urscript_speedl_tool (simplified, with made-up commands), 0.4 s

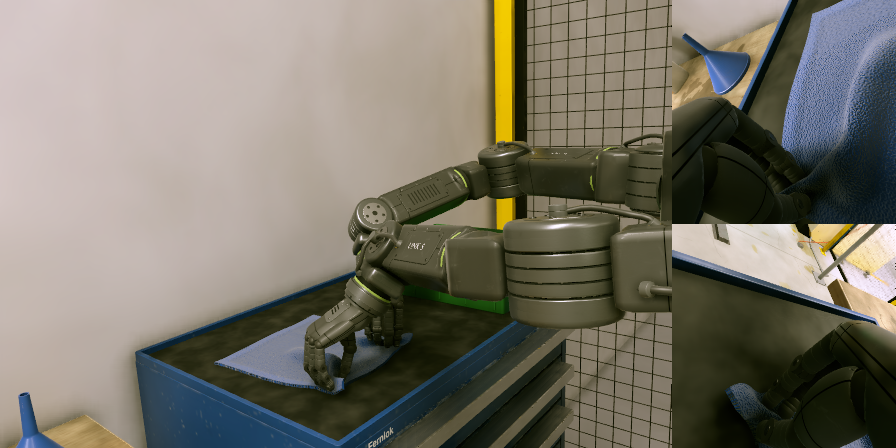R 68 357 863, -1 100 -2, 9 -2 -100, 8, tips 12 25 105, 18 45 106, 3 46 105, -11 40 102, -23 45 92. L -29 357 739, -2 100 0, 100 2 10, 7, tips 12 -27 105, 17 -46 106, 3 -46 105, -10 -43 103, -23 -44 92. Camera 371, -1 19 98, 100 6 0

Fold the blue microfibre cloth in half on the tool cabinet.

right: speedl(in_tool([0.000, 0.000, 0.000, 0.00, 0.00, 0.00]), a=5)
right: rq_move(255)
right: set_thumb([0.002, 0.006, -0.001])
right: set_index([0.000, -0.011, -0.004])
right: set_middle([0.000, -0.015, 0.002])
right: set_ring([0.000, 0.000, 0.000])
right: set_little([0.001, -0.008, 0.000])
left: speedl(in_tool([0.000, 0.000, 0.000, 0.00, 0.00, 0.00]), a=5)
left: rq_move(255)
left: set_thumb([0.001, 0.002, 0.001])
left: set_index([0.000, 0.013, -0.003])
left: set_middle([0.000, 0.012, -0.001])
left: set_ring([0.000, 0.005, 0.000])
left: set_little([0.001, 0.004, 0.000])
